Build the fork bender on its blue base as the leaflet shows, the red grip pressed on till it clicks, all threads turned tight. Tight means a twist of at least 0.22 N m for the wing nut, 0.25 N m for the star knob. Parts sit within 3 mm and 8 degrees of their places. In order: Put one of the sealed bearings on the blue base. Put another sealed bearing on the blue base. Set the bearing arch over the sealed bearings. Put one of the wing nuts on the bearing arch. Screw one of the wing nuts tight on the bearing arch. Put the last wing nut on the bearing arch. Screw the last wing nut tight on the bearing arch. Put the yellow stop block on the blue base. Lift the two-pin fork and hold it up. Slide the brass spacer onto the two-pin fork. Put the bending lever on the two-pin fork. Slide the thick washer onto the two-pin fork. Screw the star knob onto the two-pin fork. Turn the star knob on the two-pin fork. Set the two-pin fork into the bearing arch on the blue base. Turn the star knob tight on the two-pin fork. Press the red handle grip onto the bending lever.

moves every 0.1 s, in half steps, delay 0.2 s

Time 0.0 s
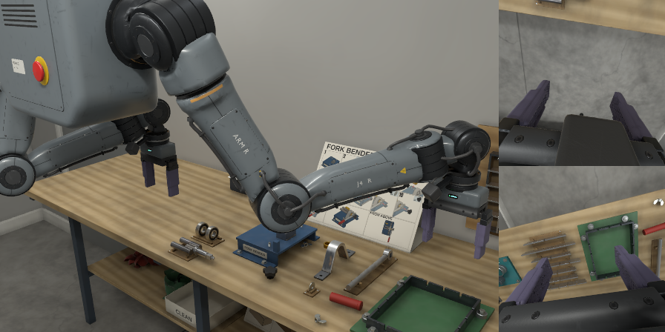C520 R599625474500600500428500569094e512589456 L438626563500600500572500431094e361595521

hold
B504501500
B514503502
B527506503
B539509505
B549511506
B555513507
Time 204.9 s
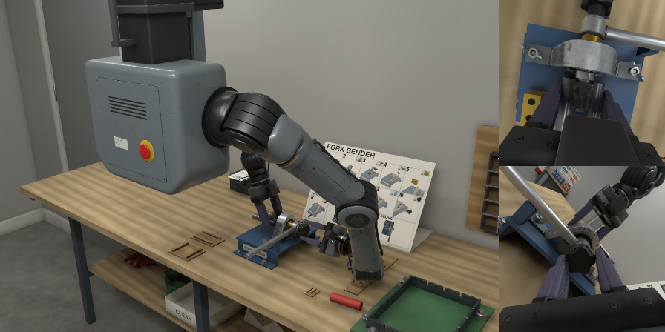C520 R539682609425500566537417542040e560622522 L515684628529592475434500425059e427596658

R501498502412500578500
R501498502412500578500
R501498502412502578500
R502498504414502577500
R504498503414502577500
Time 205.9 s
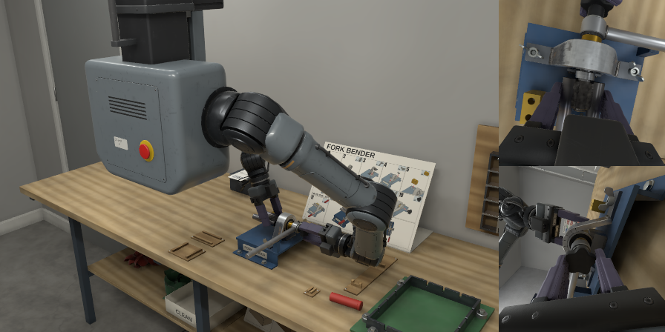C520 R538683608424500565520595522040e566618511 L515684628529592475434500425059e426596658

R505500504450502542500
R506500506483502516500
hold
hold
R501500502500500500500
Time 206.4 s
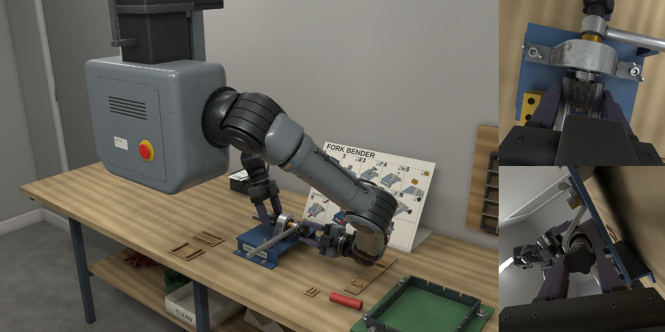C520 R538683608424500565478594474040e566620509 L515684628529593475434500424059e426596658

hold
hold
hold
R501500502500500500500
hold
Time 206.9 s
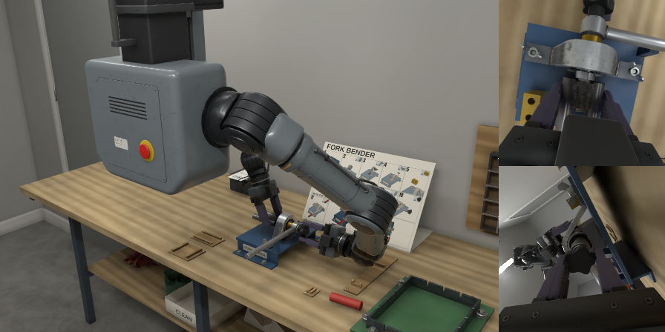C520 R538683608424500565478594474040e566620509 L515684628529592475434500425059e426596658

hold
hold
hold
R501500502500500500512
hold
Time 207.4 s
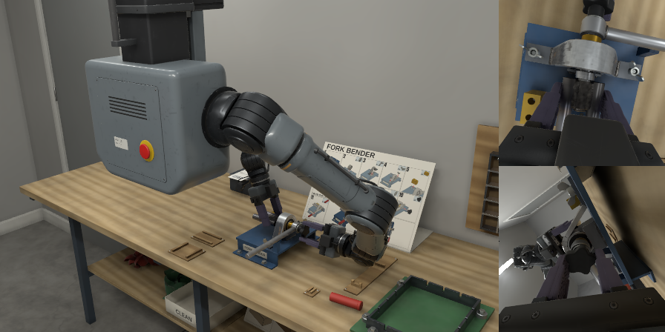C520 R538683608424500565478594474040e566620509 L515684628529592475434500425059e426596658

hold
hold
hold
hold
R503500501520502482500
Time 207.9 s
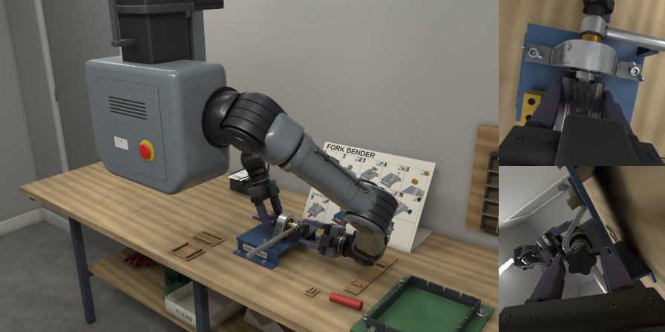C520 R538683608424500565478594474052e566620509 L515684628529592475434500425059e426596658

R504498503555502450500
R505498504581502430500
R504500503588502424500
R500502500588500422500
R500500500588500422500
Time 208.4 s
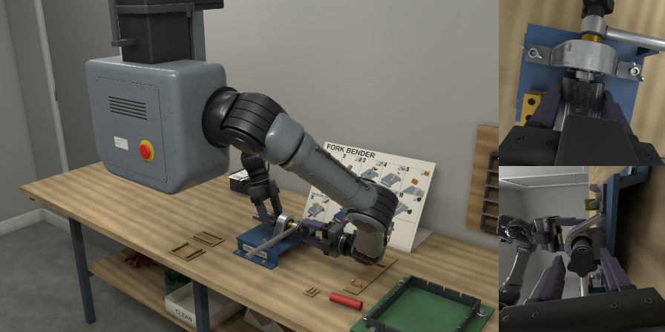C520 R539682609425500566516597518052e566619509 L515684628529592475434500425059e426596658

R501500502588500424500
R499500503588500424500
R501500502588502424500
R501500502588502424500
R500500500588500422500
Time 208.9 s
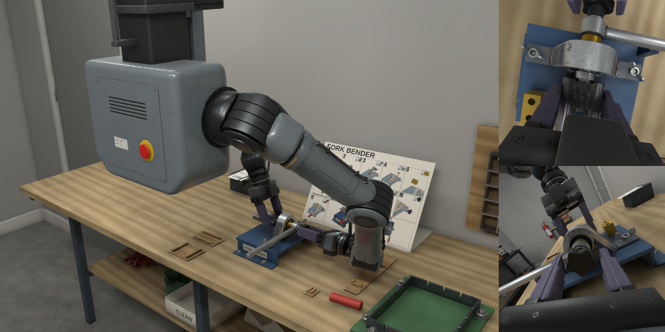C520 R539682609425500566565520574052e566618514 L515684628529592475434500425059e426596658

R501500502586500423500
R501500502588500424500
R498502501588500424500
R498502501571500437480
R500500500536500470500
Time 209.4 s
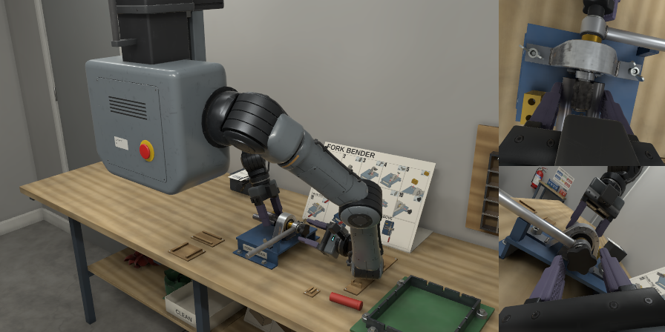C520 R539683609425500566540421546052e562621520 L515684628529592475434500425059e426596658

hold
hold
hold
hold
R500500500482500514500
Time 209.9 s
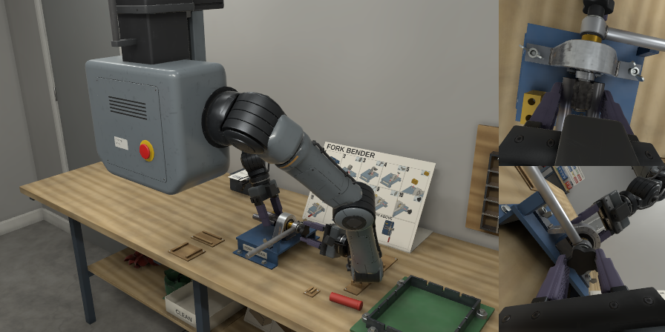C520 R539683609425500566522405524041e559623522 L515684628529592475434500425059e426596658

R500500500447500546500
R500500500421500569500
R500498500414500577500
R500498500412500578500
R501496502412500578500
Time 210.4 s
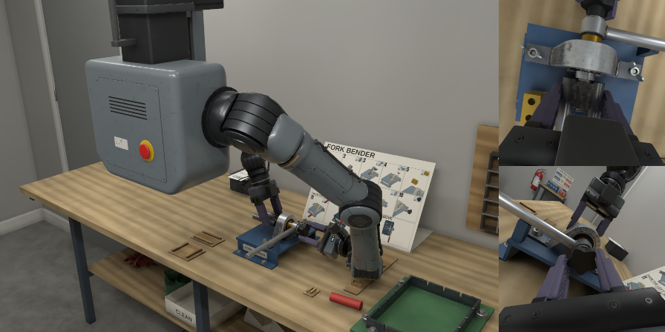C520 R538683608425500566552438559041e562621520 L515684628529592475434500425059e426596658

R501496502412500578500
R501496502412500578500
R502496504414500577500
R502496504412502578500
R503496505412502578500
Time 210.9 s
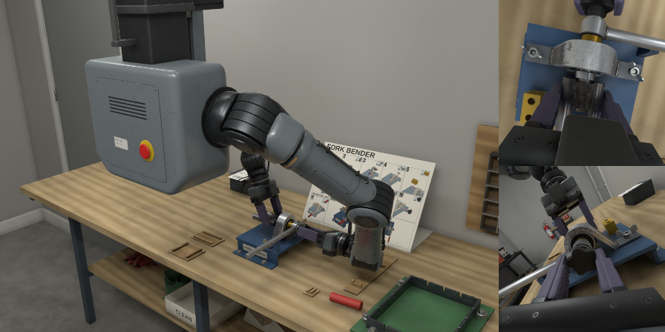C520 R538683608424501566559544568041e566618513 L515684628529592475434500425059e426596658

R505496504412502578500
R506498506412502578500
R506498506414502577500
R506498506431502562512
R506500506465502532500
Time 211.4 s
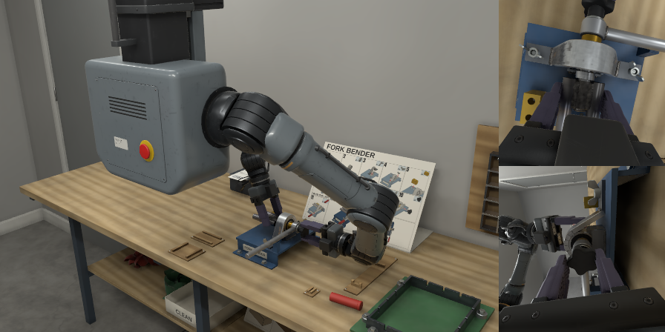C520 R538682608424500565499600499041e567618509 L515684628529593475434500425059e426596658

R505500504
hold
hold
hold
R500502500517500484500
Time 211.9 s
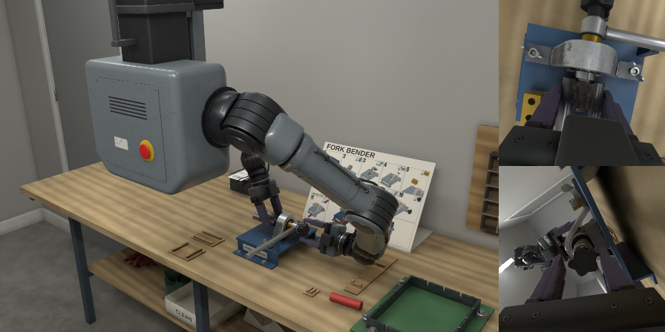C520 R538682609425500566478594475053e566619508 L515684628529592475434500425059e426596658

R500504500553500454500
R501502502579502431500
R500502500588502422500
R500502500588502422500
R501500502588500424500
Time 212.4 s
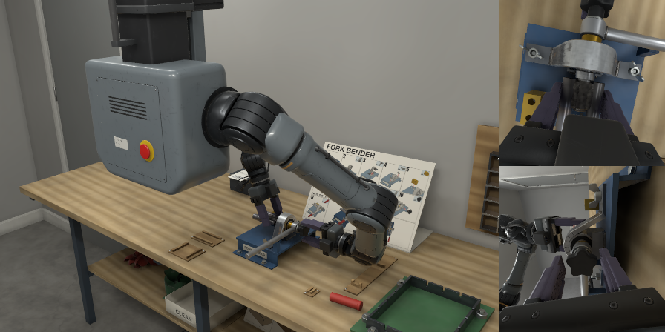C520 R538682609425500566516597518053e566619510 L515684628529592475434500425059e426596658

R501500502588500424500
R501500502588500422500
R501500502588502422500
R501500502588500424500
R498500501588500424500
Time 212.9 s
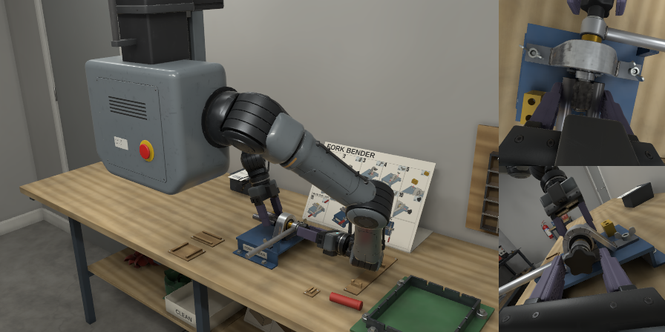C520 R539682609425501566565520573053e566618514 L515684628529592475434500425059e426596658

R500500500588500424500
R501498502588500422500
R501498502588500422500
R503496501572500439479
R500498500536500470500
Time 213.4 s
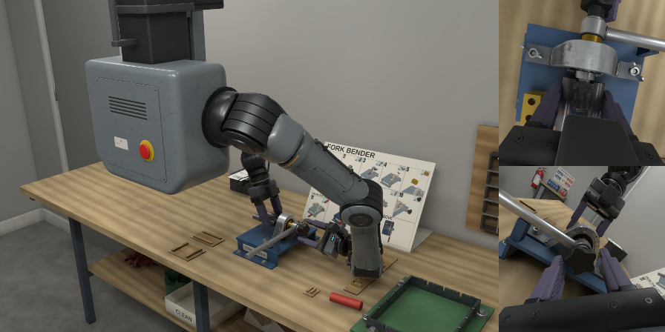C520 R539682609425501566540420546053e563620520 L515684628529592475434500425059e426596658

hold
hold
hold
hold
R501500502483500516500
R501500502447500546500
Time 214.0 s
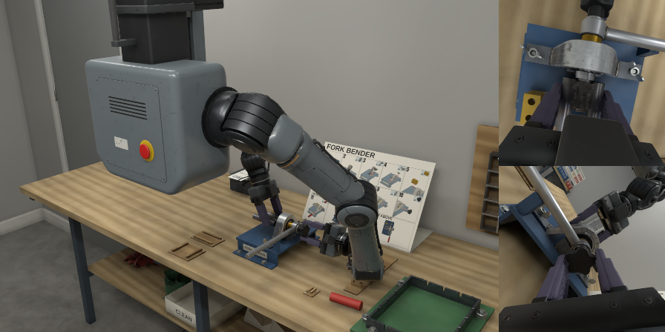C520 R539682609425500566521405524041e560622523 L515684628529592475434500425059e426596658

R501500502421500569500
R501500502412500578500
R501500502412500578500
R501500502412500578500
R501500502412502578500
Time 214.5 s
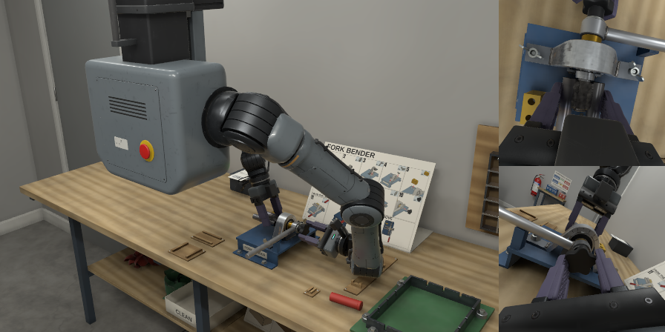C520 R538682609425500566556447564041e564620519 L515684628529592475434500425059e426596658

R501500502412502578500
R502500504412502578500
R502500504412502578500
R502500504412502578500
R504498503413502576500
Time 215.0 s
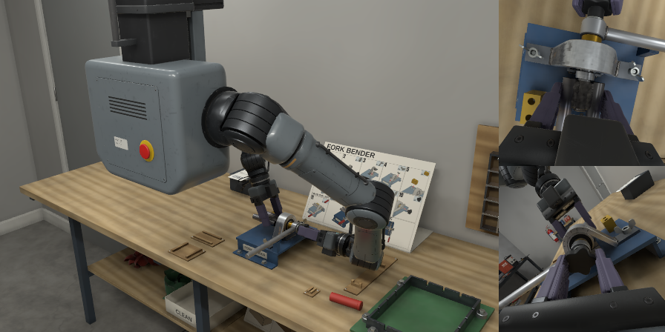C520 R538683608424500565555554563041e566618513 L515684628529592475434500425059e426596658

R504500503413502576500
R504500503412502578500
R504500503429502563500
R505500504462502531500
hold
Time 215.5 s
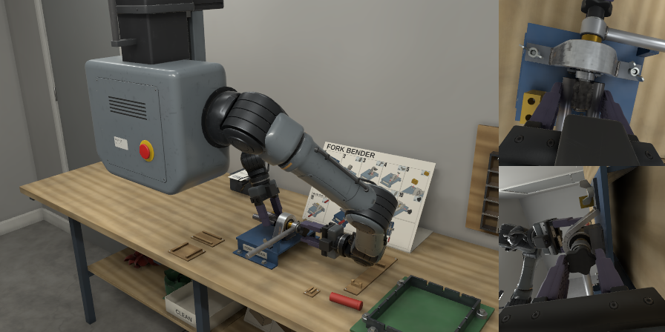C520 R538683608424500565492599491041e566620509 L515684628529593475434500425059e426596658

hold
R501500502500500500500
hold
hold
hold
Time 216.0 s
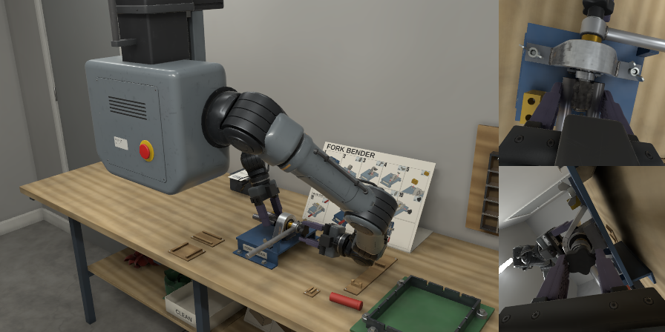C520 R538683608424500565478594474041e566620509 L515684628529592475434500425059e426596658

R501500502500500500500
hold
hold
hold
hold
R501500502500500500512
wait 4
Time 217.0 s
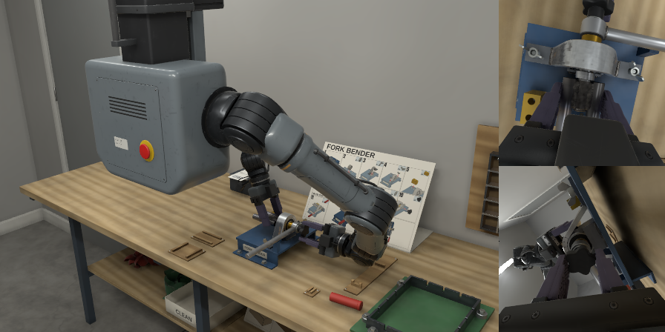C520 R538683608424500565478594474041e566620508 L515684628529592475434500425059e426596658

hold
R501500502518502483500
R504500503556502452500
R504500503581502430500
R502498504588502422500
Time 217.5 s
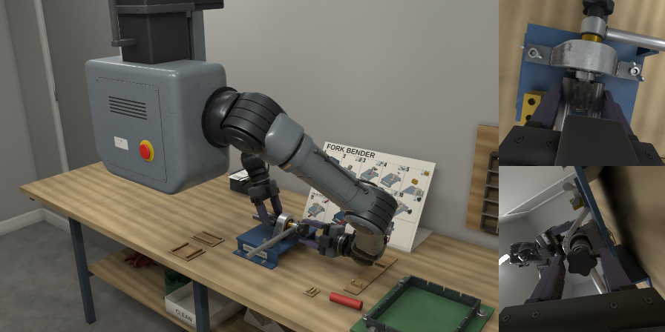C520 R538683609425500566487598485053e566620509 L515684628529592475434500425059e426596658

R501500502588500422500
R500500500588500422500
R500500500588500424500
R500500500588500424500
R501500502588502424500
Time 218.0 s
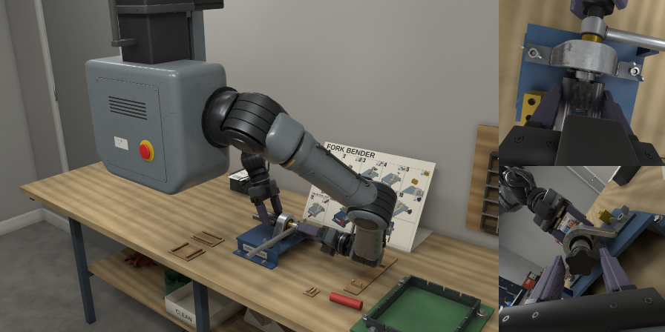C520 R538682609425501566553561560053e567618511 L515684628529592475434500425059e426596658

R501500502588502424500
R500500500586500423500
R501500502586500423500
R501500502588500424500
R498502501588500424500
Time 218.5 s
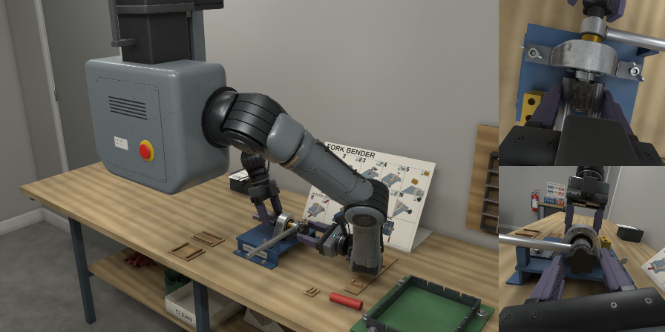C520 R538683609425501566559455567053e565619517 L515684628529592475434500425059e426596658

R500502500571500437479
R500500500536500470500
R500500500510500493500
hold
hold
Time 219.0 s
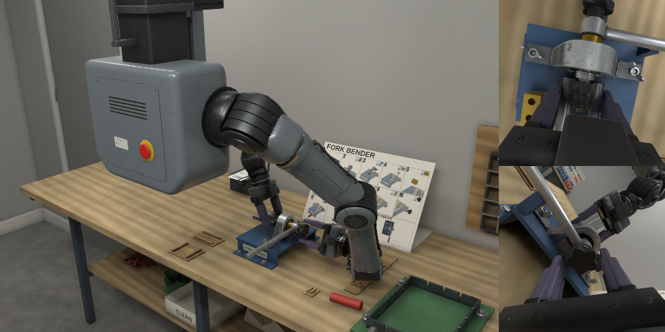C520 R538683609425500566522405524053e560622522 L515684628529592475434500425059e426596658

hold
hold
hold
R500502500482500514500
R500500500447500546500
R500500500419500570500
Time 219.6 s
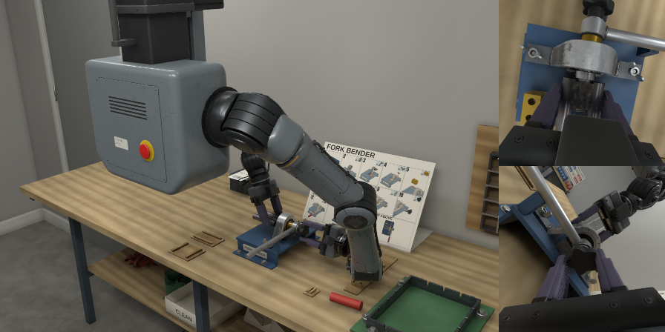C520 R538683609425500566522405524041e560623522 L515684628529592475434500425059e426596658

R500500500412500576500
R500498500412500578500
R500498500412500578500
R501496502412500578500
R501496502412500578500
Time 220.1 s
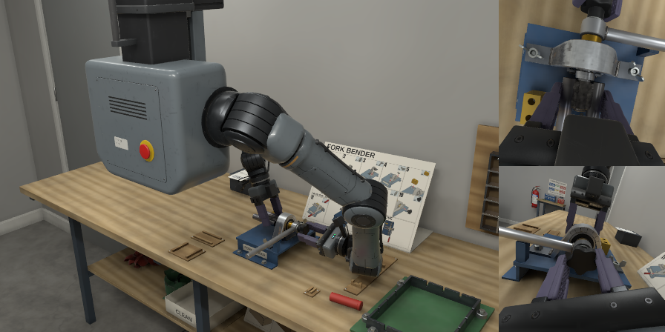C520 R538683608425500566563468571041e565619517 L515684628529592475434500425059e426596658

R502496504414500577500
R502496504414500577500
R503496505412502578500
R503496505412502578500
R505498504414502577500
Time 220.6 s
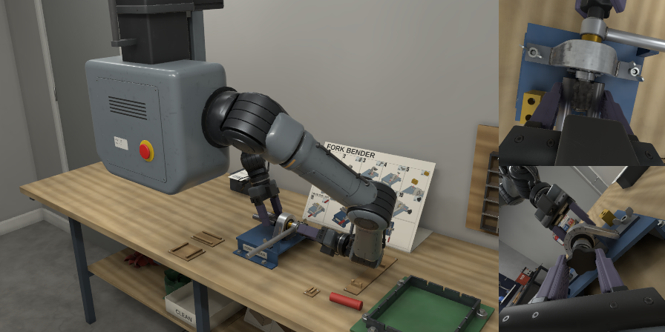C520 R538682608424500565546571553041e567618511 L515684628529592475434500425059e426596658

R506498506414502577500
R506498506429502563512
R506498506464502530500
R505500504491502509500
hold
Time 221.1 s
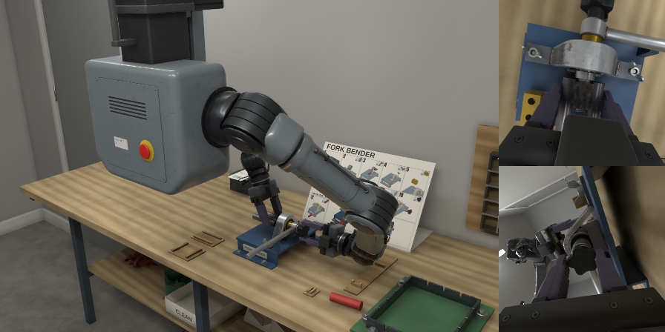C520 R538682608424500565482596479041e566619508 L515684628529593475434500425059e426596658

hold
hold
R501500502518500483500
R500502500552500452500
R500504500579502431500
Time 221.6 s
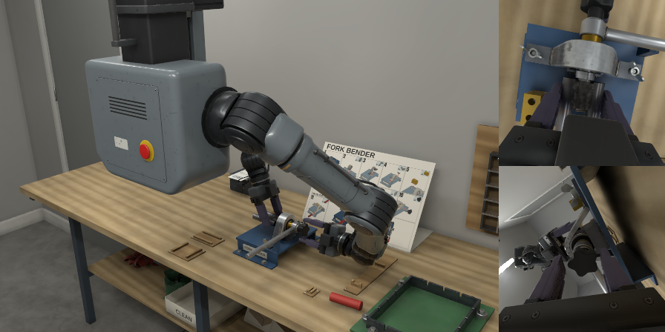C520 R538682609425500566478594475053e566620508 L515684628529592475434500425059e426596658

R500502500588502424500
R499500503588500422500
R501500502588500422500
R501500502588500424500
R500502500588500424500
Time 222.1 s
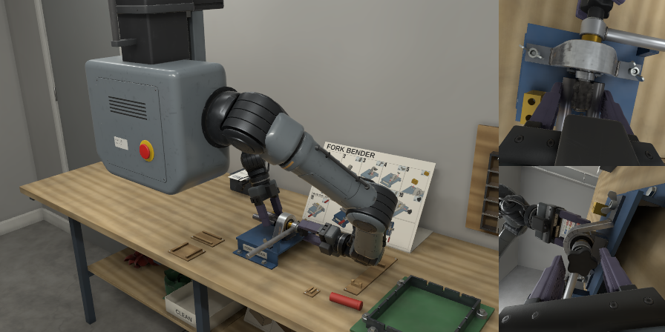C520 R538683609425500566536584541053e566618511 L515684628529592475434500425059e426596658

R501500502588502422500
R501500502588502424500
R500500500588500424500
R500500500588500422500
R501498502588500422500
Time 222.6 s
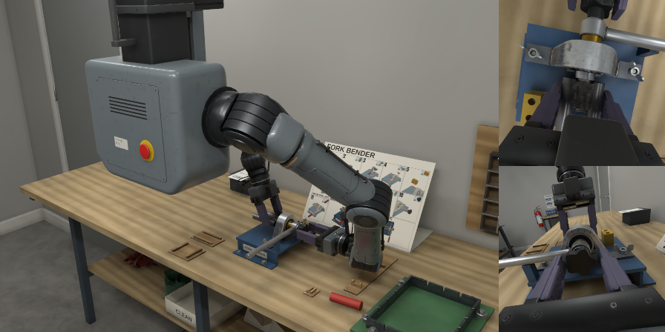C520 R538683609425500566566487574053e565619516 L515684628529592475434500425059e426596658

R501498502588500424500
R501496502572500439479
R498498501536500470500
hold
hold
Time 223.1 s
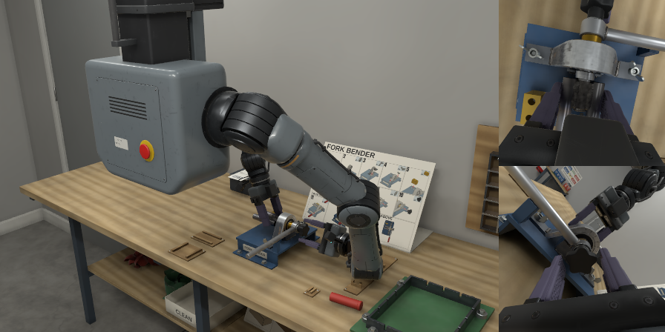C520 R538682609425500566525407528053e561621522 L515684628529592475434500425059e426596658

hold
hold
R501500502482500514500
R501500502447500546500
R503502501421500569500
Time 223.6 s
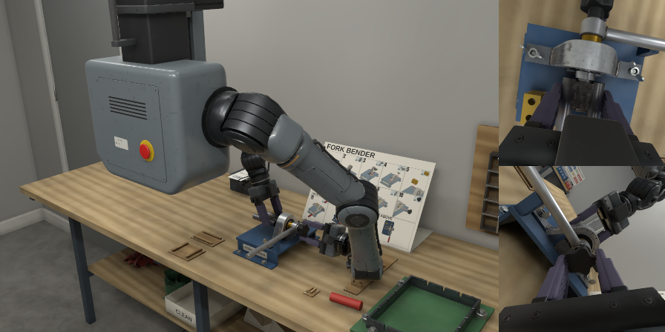C520 R538682609425500566522405524041e561622522 L515684628529592475434500425059e426596658

R503502501412500578500
R501500502412500578500
R501500502412500576500
R501500502412500578500
R501500502412502578500
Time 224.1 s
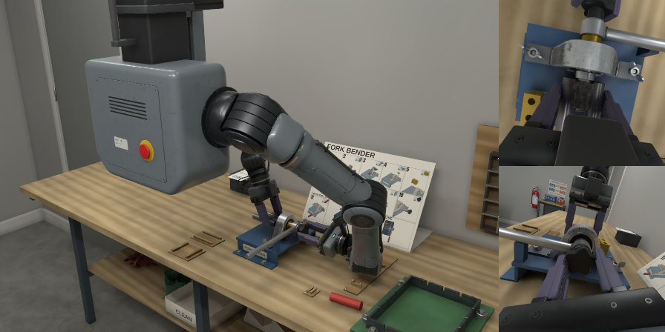C520 R538683609425500566562468571041e564619517 L515684628529592475434500425059e426596658

R501500502412502578500
R504500503412500578500
R504500503412500578500
R504500503413502576500
R504500503412502576500
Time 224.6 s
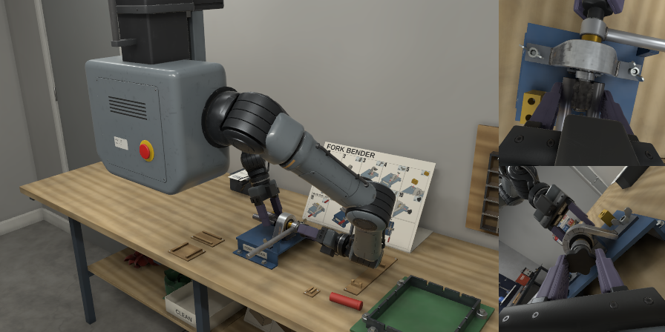C520 R538683609424500565546572553041e566619512 L515684628529593475434500425059e426596658

R504500503412502578500
R504500503429502563500
R505500504464502530500
R505502504
R505502504500502500500
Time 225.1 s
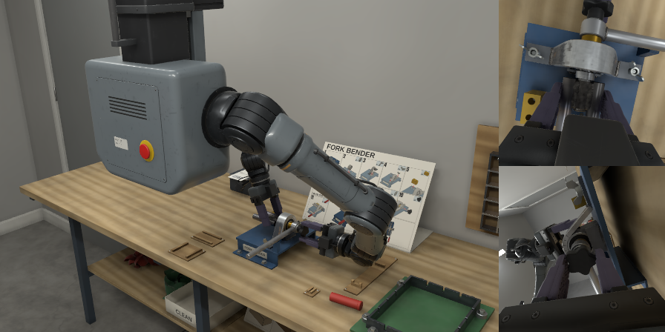C520 R537683608424500565482596479041e565620509 L515684628529593475434500425059e427596658

hold
R501500502500500500500
hold
hold
hold
R501500502500500500500
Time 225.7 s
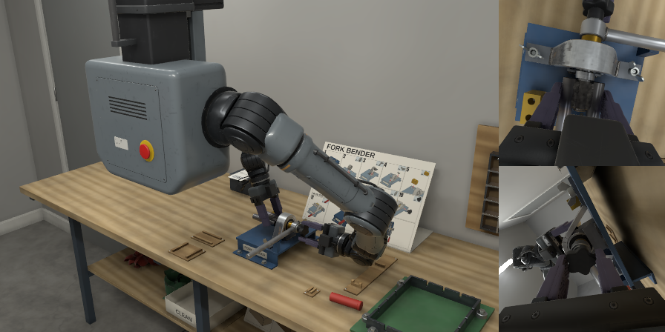C520 R537683608424500565478594474041e565620508 L515684628529593475434500425059e426596658

hold
hold
hold
R501500502500500500512
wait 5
R500500500508500494500
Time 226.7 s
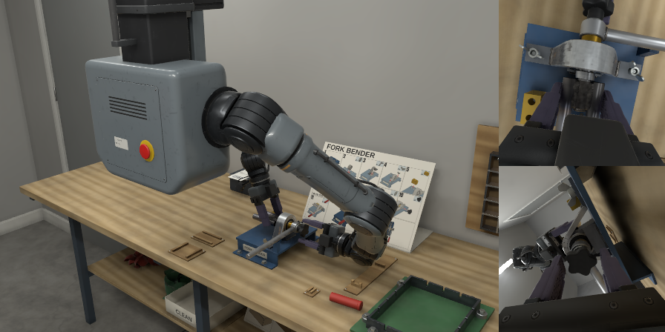C520 R537683609424500565478594474053e565620509 L515684628529592475434500425059e426596658

R503500501540502465500
R504500503573502436500
R504500503587502424500
R502498504588500422500
R501500502588500422500
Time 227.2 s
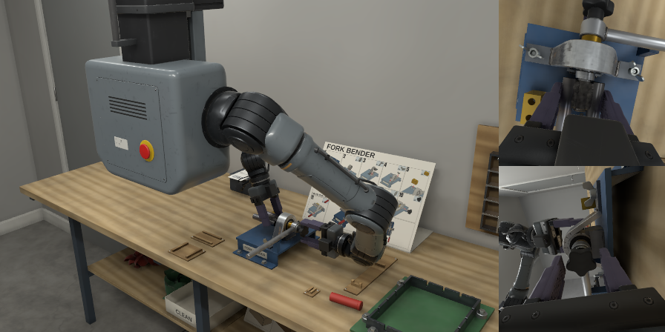C520 R538683609425500566510599511053e566619509 L515684628529592475434500425059e426596658

R501500502588500424500
R500502500588500424500
R500500500588502424500
R501500502588502424500
R499500503588500422500
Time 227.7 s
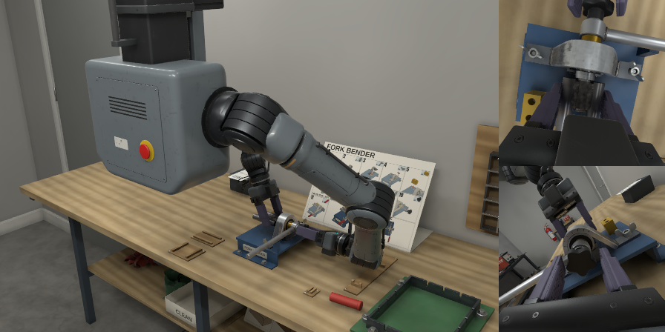C520 R538683609425500566563529572053e566618513 L515684628529592475434500425059e426596658

R501500502588500422500
R503500501588500424500
R500500500588500424500
R497502499581500430479
R500502500549500456500
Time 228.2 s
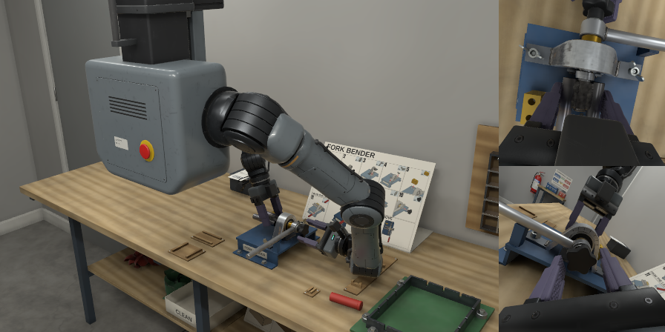C520 R538683609425500566544426551053e563620519 L515684628529592475434500425059e426596658

R500500500517500484500
hold
hold
hold
R498502501494500506500
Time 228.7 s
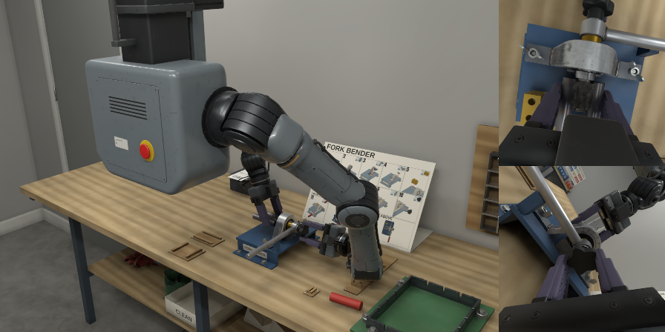C520 R538683609425500566521405524041e561622522 L515684628529592475434500425059e426596658

R498502501463500533500
R497500499429500563500
R497500499414500577500
R498498501411500579500
R498498501412500578500
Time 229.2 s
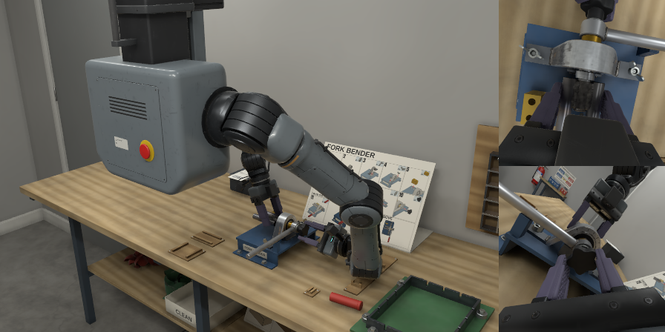C520 R538683609425500566548431554041e563620520 L515684628528592475434500425059e427596658

R501496502412500578500
R501496502412500578500
R501496502412502578500
R502496504412502578500
R503496505414502577500
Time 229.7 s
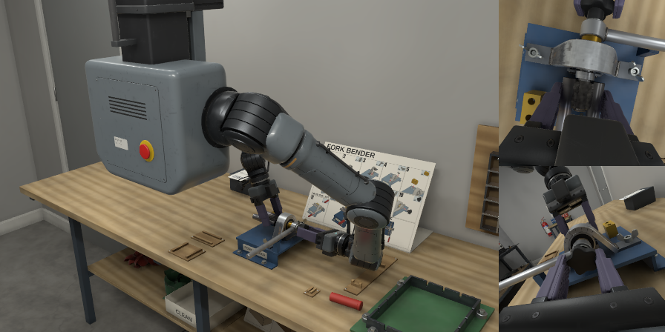C520 R537683608424501565561536570041e566618513 L515684628529592475434500425059e426596658

R503496505414502577500
R504496507412502576500
R504498507412502576500
R506498506419502573500
R506500506449502545500
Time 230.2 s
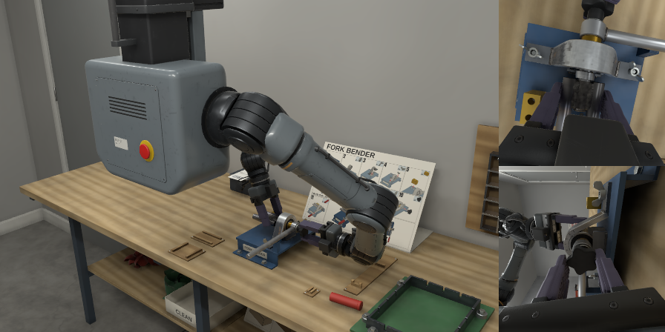C520 R537682608424500565505600506041e566619509 L515684628529592475434500424059e426596658

hold
hold
hold
R501500502500500500500
hold
hold
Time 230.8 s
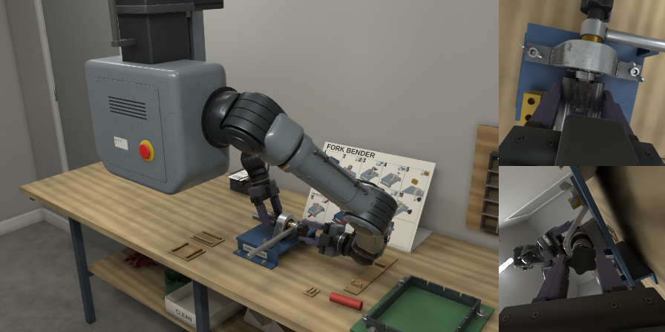C520 R537682608424500565478594475041e566620508 L515684628529593475434500424059e426596658

hold
R501500502500500500500
hold
hold
hold
R501500502500500500512
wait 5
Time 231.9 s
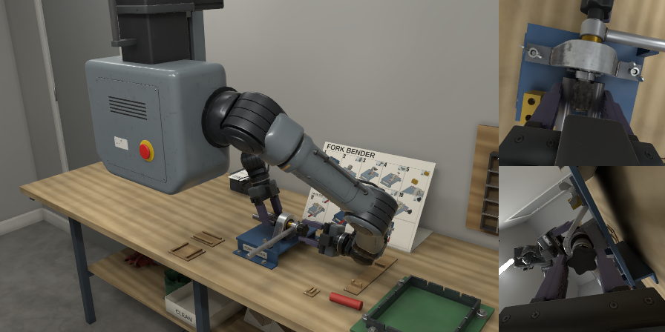C520 R537682608424500566478594474051e566620508 L515684628529592475434500425059e426596658

R500500500509500491500
R501502502540502465500
R502504504569502438500
R502504504581502427500
R502500504583500426500
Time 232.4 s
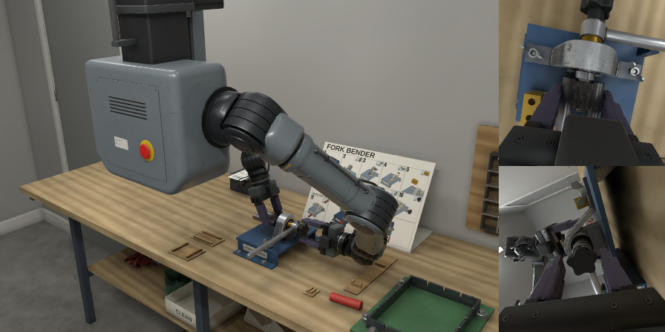C520 R538682609425500566495600494053e566620508 L515684628529592475434500425059e426596658

R500500500582500429500
R500500500582500429500
R500500500581500427500
R501500502581502427500
R501500502582502429500
